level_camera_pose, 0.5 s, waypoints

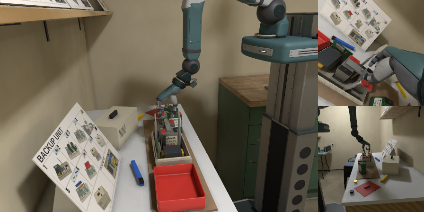R 13 425 1026, 0 100 -9, -100 -1 -10, 17, tips 15 25 124, 15 69 126, 7 44 74. Camera 587, -2 35 94, 100 5 0
R503606507500600491400499490017t500500500i500500500m500500500

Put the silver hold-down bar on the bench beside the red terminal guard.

R503614507500600491400499490017t500500501m499500500
